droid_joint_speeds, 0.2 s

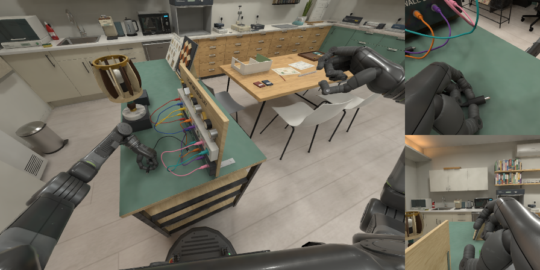R joints 18 50 37 118 101 -69 21, 387 -333 451, 38 79 -48, 79 -1 62, 15, tips 17 26 107, 17 68 108, 6 44 74, -10 40 66, -22 39 60. L joints 50 29 -50 52 95 -101 -69, 421 221 -3, -50 3 -87, 6 100 0, 0, tips 17 -34 106, 19 -56 108, 6 -44 64, -10 -41 58, -21 -41 52. Torso joints 373. Base. Head -6 47. Camera 72 -9 605, 68 -7 -73, -10 -100 0

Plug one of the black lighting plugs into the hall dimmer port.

[0.00, 0.00, 0.00, 0.00, 0.00, 0.00, 0.00, 0.84, 0.000, 0.000, 0.000, 0.000, 0.000, 0.000, 0.000, 0.000, 0.000, 0.000, 0.000, 0.000, 0.000, 0.000, 0.000, 0.00, 0.08, 0.05, 0.09, 0.05, -0.07, 0.03, 1.00, 0.005, -0.010, -0.010, 0.007, 0.010, -0.010, 0.000, -0.005, -0.004, 0.000, 0.000, 0.000, -0.003, -0.005, -0.009, 0.000, 0.000, 0.000, 0.00, 0.00, 0.00]
